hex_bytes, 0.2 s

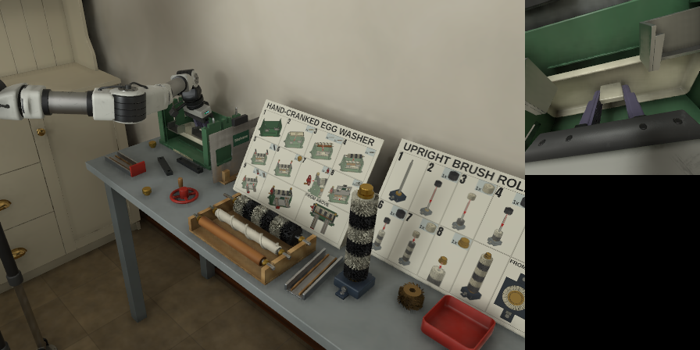R -217 689 1538, 19 96 18, -70 0 71, 36. Base. Camera 1529, 0 49 87, 100 0 0

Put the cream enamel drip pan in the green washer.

80F7FD853800800800CE8800800800
